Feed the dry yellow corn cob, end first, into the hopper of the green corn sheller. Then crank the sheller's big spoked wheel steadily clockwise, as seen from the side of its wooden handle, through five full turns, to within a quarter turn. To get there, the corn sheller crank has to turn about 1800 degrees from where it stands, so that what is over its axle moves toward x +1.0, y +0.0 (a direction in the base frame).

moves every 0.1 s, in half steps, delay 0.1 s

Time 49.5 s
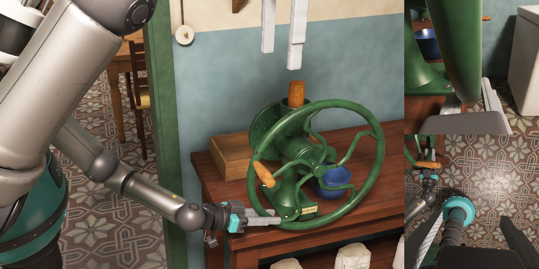C528 R526544389501600500526499404080e477514354 L542670449592527528530495405024e429632460

hold
hold
L498498501501500502500
L489488497499500504500e496494516
L478474496500500506500e488492524
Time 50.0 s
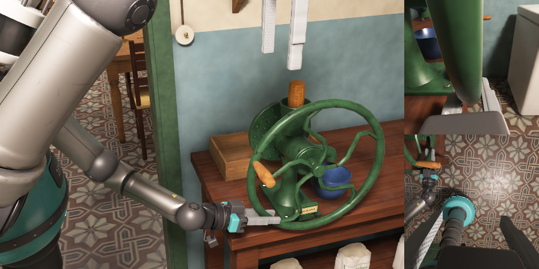C528 R527544389501600500527500404080e477514354 L542670449592528527530495405021e429632460

L464450491502500506500e480490533
L454430490502498508500e478486539
L453410488501498512500e483480542
L458396489500500515500e495474541
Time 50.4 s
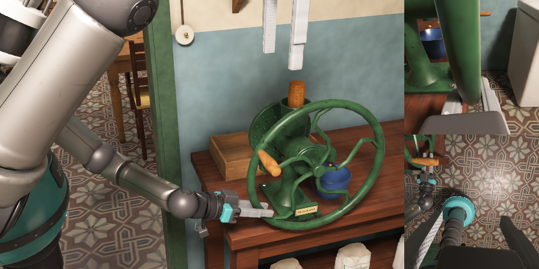C528 R527544389501600500526500404080e477515354 L536661447590535528531497405021e427630467

L467382493501500512500e511468539
L476368494501500512500
L491366498501502512500
L506374500501502512500
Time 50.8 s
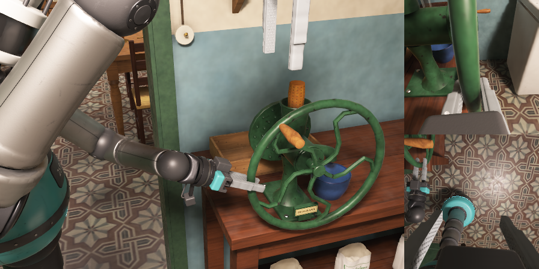C528 R527544389501600500527500404080e477514354 L530639446585546527530499405021e428624474

L522382506501502510500e568454506
L540398510501504510500e574446504
L551390513500502508500
L565392517498502509500
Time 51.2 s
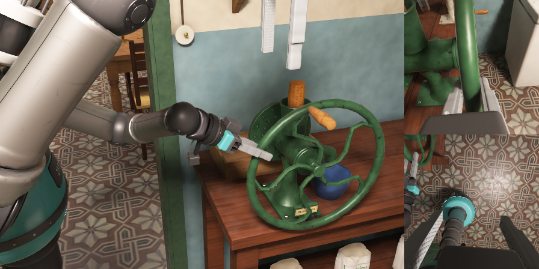C528 R526544389501600500526499404080e477514354 L534621447580554525528502404021e442615476

L583416521496502509500
L585418522498502509500
L594430524500502508500
L605440527499504504500
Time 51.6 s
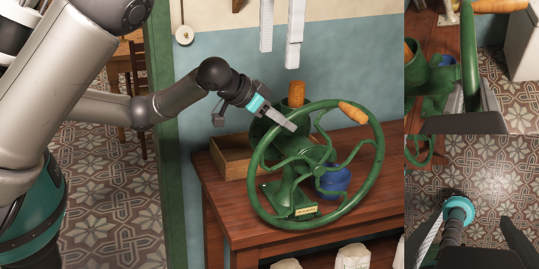C528 R526544389501600500527499404080e477514354 L550602451574564522527502404020e458602472

L604474525497504505500
L591472522499502502500
L571482518501502502500
L556488514
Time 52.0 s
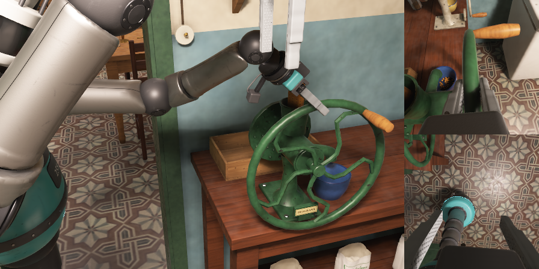C528 R526544389501600500527499404080e477514354 L568596456569570520526502403020e469588463

L533494507501502496500
hold
hold
hold
